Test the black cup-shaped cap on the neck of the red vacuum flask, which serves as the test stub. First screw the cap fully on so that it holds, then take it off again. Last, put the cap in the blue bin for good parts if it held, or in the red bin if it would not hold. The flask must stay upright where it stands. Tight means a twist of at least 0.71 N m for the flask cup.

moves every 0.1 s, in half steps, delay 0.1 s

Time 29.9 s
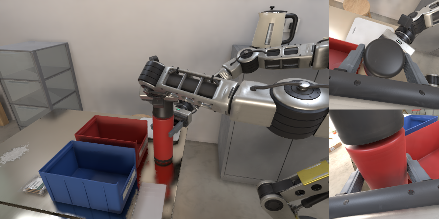C527 R497597397441517421420500560072e587546453 L500571404509565576599500488073e555538322

R500502494 L506500498496500500511
L506500500497504499500
L504500498497506499500
hold
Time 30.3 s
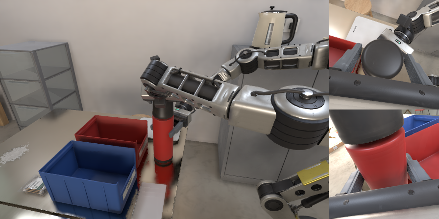C527 R497597396443517420418500558072e587547452 L501570404508565575599500489084e555538321

hold
hold
hold
L497500499
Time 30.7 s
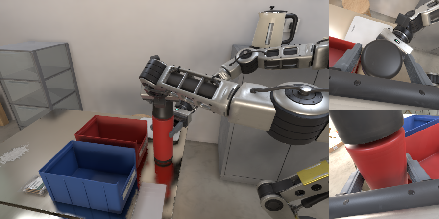C527 R497597396443517420418500558072e587547452 L501570404510566574599500487084e555538322

L495500498500500500460
L497502499500500500460
L499502498500500500460
L500502500500500500490
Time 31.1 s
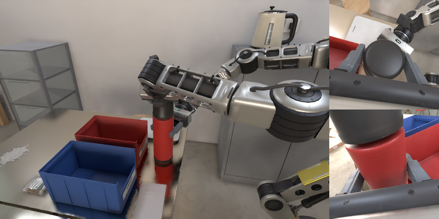C527 R497597396443517420418499558072e587547452 L500570403510566574599500487073e556537323

L500502500500500500490
L500498500500500500490
L500494500
L500492500
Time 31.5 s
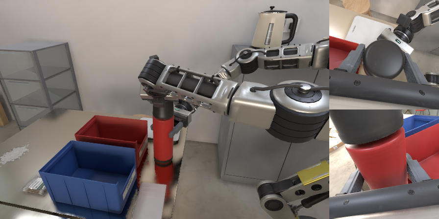C527 R497597396443517419418499558072e587547452 L500570403510566574599500487073e556537323

hold
hold
hold
hold
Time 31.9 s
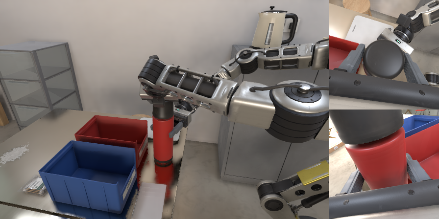C527 R497597396443517419418500558072e587547452 L500570403510566574599500487073e556537323

hold
L501506502
L502518504
L502526504
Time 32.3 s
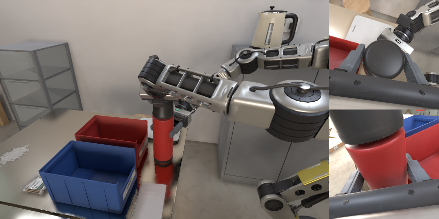C527 R497597396443517420418500558072e587547452 L500570404510566574599500487073e556537324

L502534504
L499536503500492500500e495516474
L497536503498482501500e491518452
L494536500496470500500
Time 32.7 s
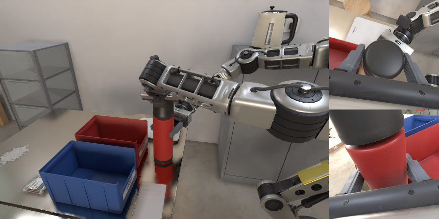C527 R498597396443517419418500557072e587547452 L501570404509565575599500488073e555537322

L489536500496460500500
L487536499497448499500
L486534497496442500500
L488532496495442498500
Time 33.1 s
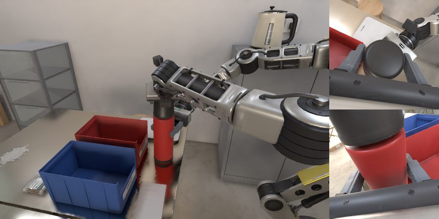C527 R498597396445517418417500556072e586547451 L500570404487565575599500517073e553537307

L491528495495444498500
L495524493495446498500
R497502499500502500500 L495520493495446498500
R497502499500504500500 L497516493494446496500e505456526
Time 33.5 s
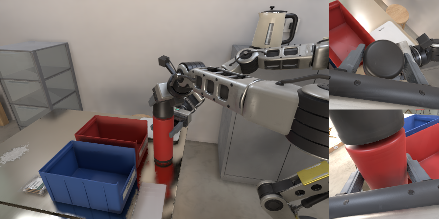C527 R497597396443517419418500558072e587547452 L498570403458564564584500555073e553526305

R497502499500508500500 L499512492496446495500e505464537
R498502501500510500500 L499510492497446497500
R498502501499512498500 L499508492497446497500
R496502500499512498500 L499508492498446496500
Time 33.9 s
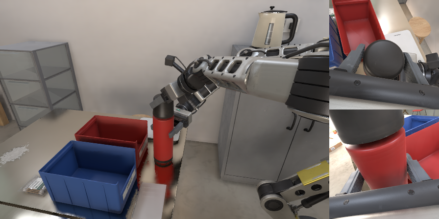C527 R497597396440517422421499561072e588547454 L497570402439565546560500580073e554521310

R496502500499512498500 L499508492499446498500
R496502502499512498500 L501508493497446499500
R496502502499512498500 L502508495497446499500e518504575
R496502500500512500500 L501508493498446496500e523504577
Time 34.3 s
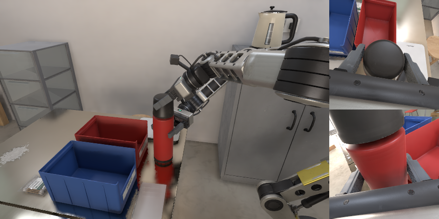C527 R497597397433517427426499568072e590548457 L496570401426565515519499598073e557521326

R497502499500512500500 L503506492498448496500
L504506494499450498500
R497502497498504501500 L504506494499454498500
L505506496499462498500
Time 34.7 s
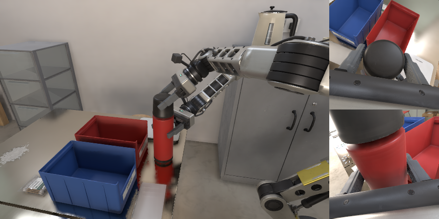C527 R497597397429517432431500572072e592549459 L496570400425566490486499599073e562523338

L506506498499472498500
L506506500499484498500
L504506500
hold
